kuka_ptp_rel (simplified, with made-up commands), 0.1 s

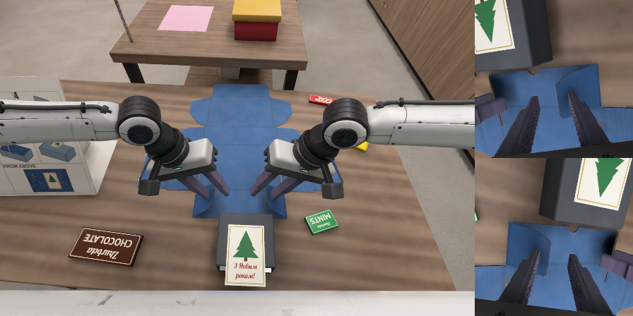R joints 81 43 -102 116 82 -55 73, 384 -66 62, 1 38 -93, 2 93 38, 44. L joints 81 40 -102 113 84 -55 71, 386 55 61, -1 -37 -93, 2 93 -37, 45. Torso joints 373. Base. Head 0 55. Camera 142 0 551, 57 0 -82, 0 -100 0

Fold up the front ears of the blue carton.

R: PTP_REL {A1 -1.22, A2 -0.39, A3 -0.35, A4 -0.86, A5 -0.94, A6 1.12, A7 -0.28}
L: PTP_REL {A1 -1.18, A2 -0.50, A3 -0.31, A4 -1.00, A5 -0.63, A6 0.96, A7 -0.38}
L: GRIP(44.4)
